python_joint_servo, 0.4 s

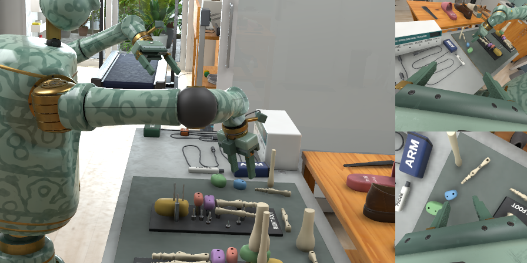R joints 109 34 -106 95 -117 75 17, 588 -136 81, 29 13 -95, 43 -90 1, 54. L joints 51 79 -16 116 -82 80 -46, 462 284 278, 37 -73 -57, -85 -51 9, 110. Torso joints 272. Base. Camera -12 -1536 635, 30 91 -28, 95 -30 6
right.servo_j([1.894, 0.590, -1.841, 1.650, -2.036, 1.311, 0.289])
right.gripper.move(0.054)
left.servo_j([0.885, 1.377, -0.271, 2.016, -1.435, 1.402, -0.811])
left.gripper.move(0.110)
torso.move(0.272)
base.move(0.000, 0.000, 0.000)

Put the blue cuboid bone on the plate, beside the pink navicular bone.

right.servo_j([1.869, 0.471, -1.846, 1.471, -1.886, 1.338, -0.113])
left.servo_j([0.885, 1.377, -0.271, 2.016, -1.434, 1.402, -0.811])
